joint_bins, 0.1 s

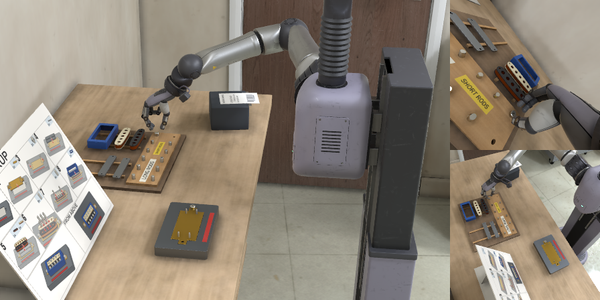R joints 129 77 40 107 71 45 -141, 512 -318 898, 0 0 -100, 100 -2 0, 16, tips 12 25 105, 20 54 105, 5 54 105, -8 34 56. Torso joints 736. Base. Camera 120 1548 1809, 9 -88 -46, -99 -11 1

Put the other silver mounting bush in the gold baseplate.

128 128 128 128 128 128 128 52 128 128 128 128 128 128 128 128 128 128 128 128 128 128 128 128
